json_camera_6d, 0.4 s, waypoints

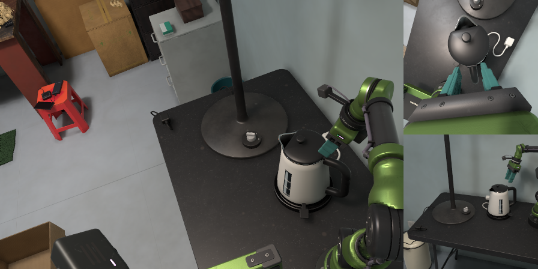R 324 23 889, -9 47 88, 61 -67 42, 46. Camera 1012, -19 -64 -75
{"arm": {"position": [0.324, 0.023, 0.889], "rotation": [-0.785, -0.576, 0.227, 0.612, -0.668, 0.423], "gripper": 0.046}}

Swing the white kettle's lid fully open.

{"arm": {"position": [0.275, -0.002, 0.918], "rotation": [-0.786, -0.574, 0.228, 0.612, -0.672, 0.417], "gripper": 0.046}}
